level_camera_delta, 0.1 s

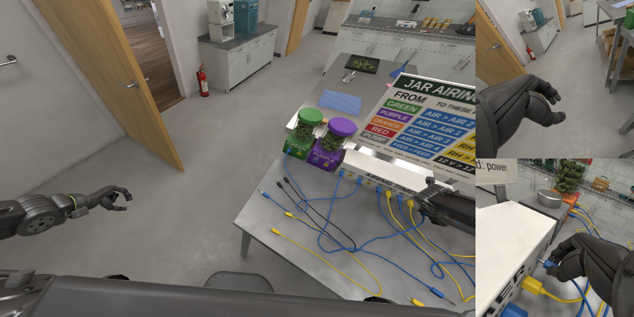R 731 606 238, 21 91 35, 85 0 -52, 7, tips 11 29 104, 19 49 105, 6 49 104, -9 36 47, -19 36 43. L -381 512 231, 37 93 1, 2 0 -100, 21, tips 12 -22 105, 20 -56 105, 6 -56 105, -8 -33 56, -18 -33 50. Base. Head 4 50. Camera 652, 0 77 64, 100 0 0

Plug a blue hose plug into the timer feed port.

R504499507494501504493t509543470i497477488m498479487r500500500l500500500 L501500500500500500500t500500500i500499500m500499500r500500500l500500499 B500500500
